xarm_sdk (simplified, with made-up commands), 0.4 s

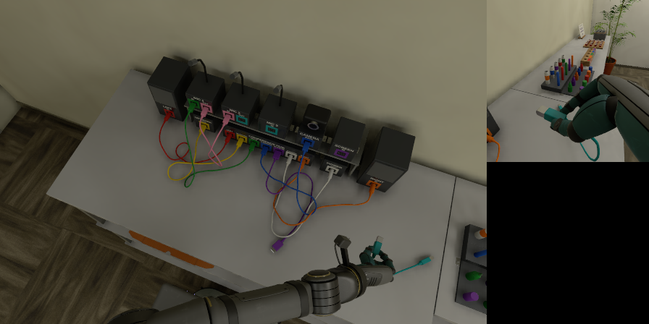R 399 -273 223, 71 -1 -70, -1 -100 0, 3, tips 16 28 104, 14 49 105, 5 38 52. Base. Camera 162 -66 1000, 39 17 -91, 38 -93 -1
arm.set_servo_cartesian([399.4, -272.7, 223.0, 179.8, -45.3, -0.3])
arm.set_gripper_position(28)
arm.move_thumb(15.8, 28.3, 103.8)
arm.move_index(13.6, 49.1, 105.4)
arm.move_middle(5.4, 38.0, 51.7)
base.move(0.0, 0.0, 0.0)

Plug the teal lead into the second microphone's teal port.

arm.set_servo_cartesian([397.5, -165.5, 229.9, 180.3, -45.2, -0.6])
arm.set_gripper_position(0)
arm.move_thumb(17.8, 56.3, 90.5)
arm.move_index(19.2, 20.6, 89.9)
arm.move_middle(5.3, 38.2, 52.6)
